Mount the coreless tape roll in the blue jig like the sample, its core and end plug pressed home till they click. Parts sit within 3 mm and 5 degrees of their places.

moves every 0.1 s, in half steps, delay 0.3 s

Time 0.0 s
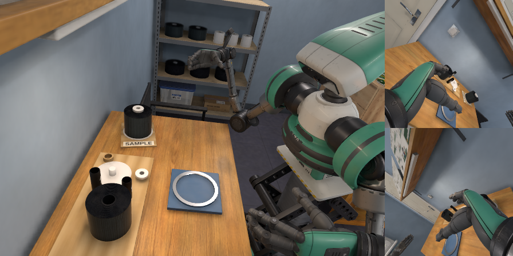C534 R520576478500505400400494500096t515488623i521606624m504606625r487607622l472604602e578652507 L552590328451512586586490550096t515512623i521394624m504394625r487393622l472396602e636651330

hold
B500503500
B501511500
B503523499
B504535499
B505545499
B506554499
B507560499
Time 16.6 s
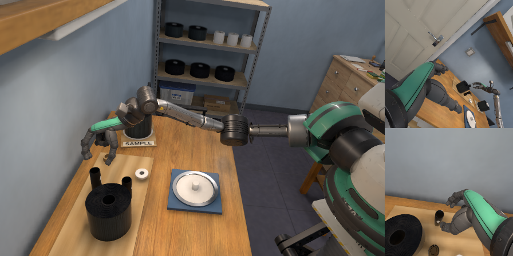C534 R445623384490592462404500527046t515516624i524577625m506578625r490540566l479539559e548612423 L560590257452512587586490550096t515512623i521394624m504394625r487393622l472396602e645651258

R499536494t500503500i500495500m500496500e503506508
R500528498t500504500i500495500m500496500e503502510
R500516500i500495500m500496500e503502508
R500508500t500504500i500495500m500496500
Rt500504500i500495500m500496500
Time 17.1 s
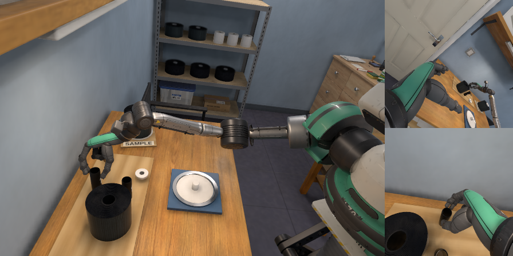C534 R444633380490592463404500527035t515521624i524570625m506572625r490540566l479539559e549614421 L560590257452512587586490550096t515512623i521394624m504394625r487393622l472396602e645651258

Rt500504500i500495500m500496500
Rt500499500i500501500m500496501
Ri500501500m500496501
Rm500496501
Rm500494500
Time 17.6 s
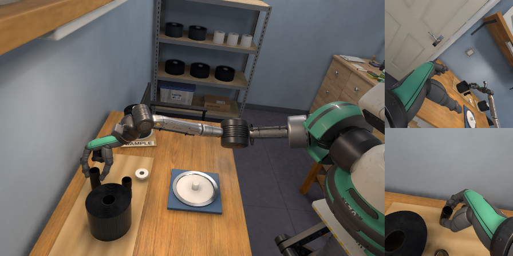C534 R444634380489592462404500527026t515525625i524564626m506566625r490540566l479539559e549614422 L560590257452512587586490550096t515512623i521394624m504394625r487393622l472396602e645651258

Rt500507499i499496499m500497498
Rt501519495i499491497m499493496r500500497l500500498
Rt501524494i499489497m499492496l501500497
Rt501523494i499490497m499490496r500500497
Rt502524492i498489496m500489495r500500497l501501497
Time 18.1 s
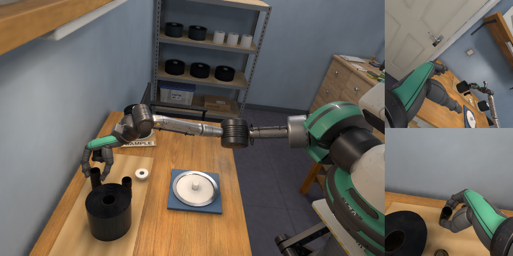C534 R444635381489592462404500527023t515525624i524563625m506562625r490540566l479539559e549614422 L560590257452512587586490550096t515512623i521394624m504394625r487393622l472396602e645651258

Rt502523493m500488495r500500497
Ri498488496l500500498
Rr500500497l500500498
hold
R500496500
R502478500r500501498l500501498
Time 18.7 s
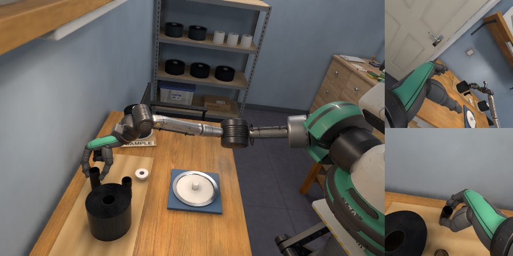C534 R444635381489592462404500527021t515526624i524563625m506562625r490540561l479540555e549614422 L560590257452512587586490550096t515512623i521394624m504394625r487393622l472396602e645651258

R506460503
R525454523500496500500
R553462545500492500500r500501499l500501499
R579474562502490500500t502525491i497488496m499488494
R597480562502488500500t503528489i497486495m499486493r499501499e551530592
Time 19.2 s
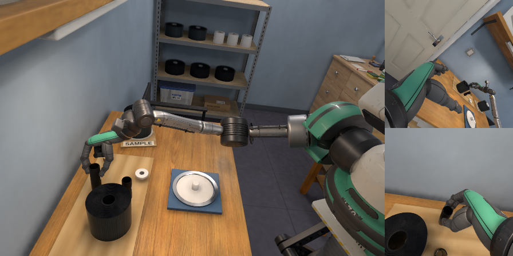C534 R445630381489592462404500527021t515526624i524563625m506562625r490541558l479541552e549613422 L560590257452512587586490550096t515512623i521394624m504394625r487393622l472396602e645651258

R606484552502484498500t503532487i497484494m499485492r499501499e558526589
R611486542502482498500t503533487i498483494m500484492e564518586
R613486533502482498500t503532487r500502499e568506584
R619488526502482498500e572498581
R620488518502482498500e573490577
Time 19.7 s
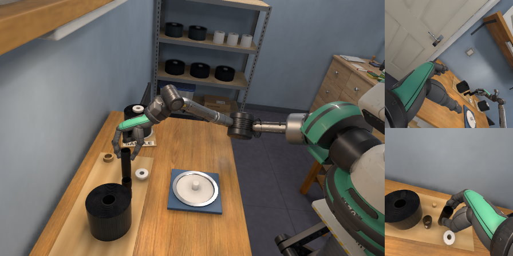C534 R469623395493593463401499516021t515527624i524563625m505562625r490542556l478542551e562619446 L560590257452512587586490549096t515512623i521394624m504394625r487393622l472396602e645651258

R619492512502482498500e574484571
R619494500502482498500e575480563
R618496492502484498500e571482551
R609500483502486498500e559494534
R594506479502488498500e545512516
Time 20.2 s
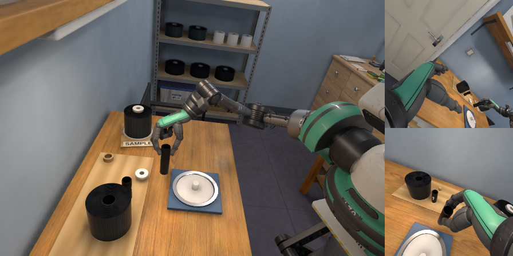C534 R495621398498593464400499503021t515527624i525563625m506562625r490543556l478542551e577617461 L560590257452512587586490549096t515512623i521394624m504394625r487393622l472396602e645651258

R567510477
R544512482500494498500
R521510491t503529489i496484494m499485493
Rt503522493i497488496m499488495
R500500500
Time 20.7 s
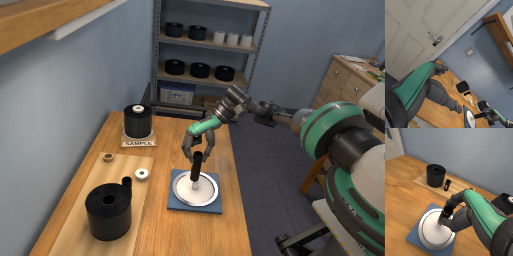C534 R518621393502593465400499493021t515527624i525563625m506562625r490543556l478542551e590618469 L561590257452512587586490550096t515512623i521394624m504394625r487393622l472396602e645651258

hold
Rt502523493
R500502500
R500506502501500504500
R500510502
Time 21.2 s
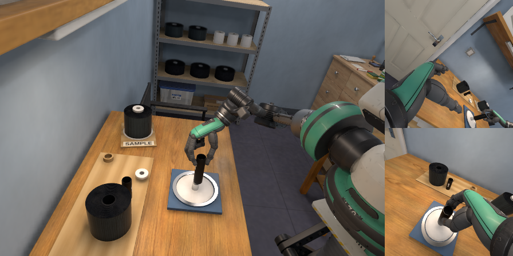C534 R519622393503593464400500492021t516527624i524563625m505562625r490543556l478542551e592619469 L560590257452512587586490550096t515512623i521394624m504394625r487393622l472396602e645651258

R500512502501500504500
R500510500
R500508500
R500508500
R500510500
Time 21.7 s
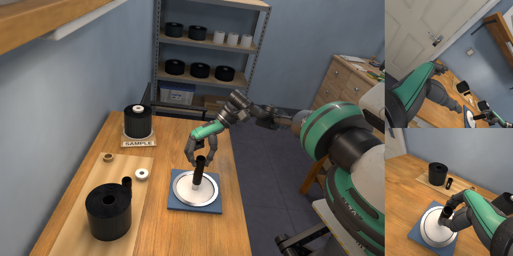C534 R519625393500594465400497492021t516526624i524563625m505562625r490543556l478542551e593621468 L560590257452512587586490550096t515512623i521394624m504394625r487393622l472396602e645651258

R500512500
R500512500
R500512500
R500512500t501523492m500489495
R500512500
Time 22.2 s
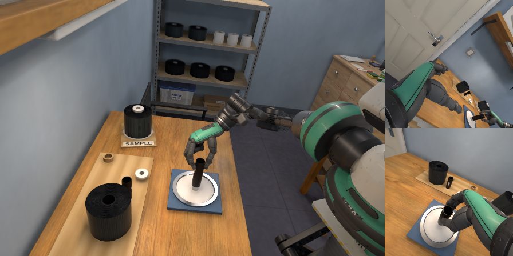C534 R519627393500594465400497492021t516526624i524563625m505562625r490543556l478542551e594622468 L560590257452512587586490550096t515512623i521394624m504394625r487393622l472396602e645651258

R500512500
R500510500
hold
hold
hold
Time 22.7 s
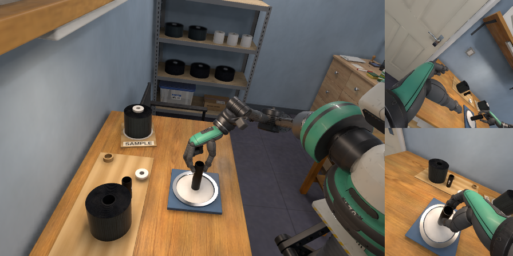C534 R519631393500594465400497492021t515526624i524563625m506562625r490543556l478542551e596624468 L560590257452512587586490550096t515512623i521394624m504394625r487393622l472396602e645651258

R500502500
R500508500
R500512500
R500512502
R500516502t501526491i497485495m500488495
R500520500t501529489i497483494m500486494
